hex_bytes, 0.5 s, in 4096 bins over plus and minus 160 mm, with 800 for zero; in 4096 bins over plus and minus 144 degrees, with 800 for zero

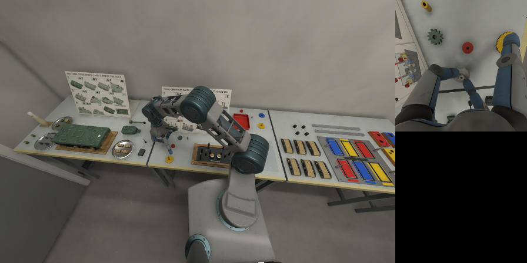R -217 713 446, 0 100 0, -86 0 -52, 19, tips 0 -18 157, 114 0 147, 0 19 157, -114 0 147. Base. Camera 758, 0 82 58, 100 0 0

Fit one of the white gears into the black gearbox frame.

B9E4A362B7FB803934F9E8008008007BC80083180080080086580083D800800800
